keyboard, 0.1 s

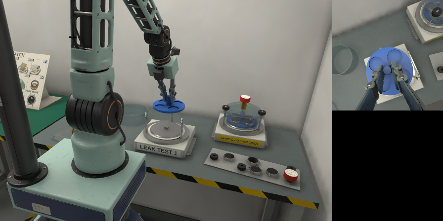R 20 379 967, 17 91 38, 92 0 -40, 20. Base. Camera 1437, 1 41 91, 100 -3 0

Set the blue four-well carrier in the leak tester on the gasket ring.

> a1 f19 s2 x10
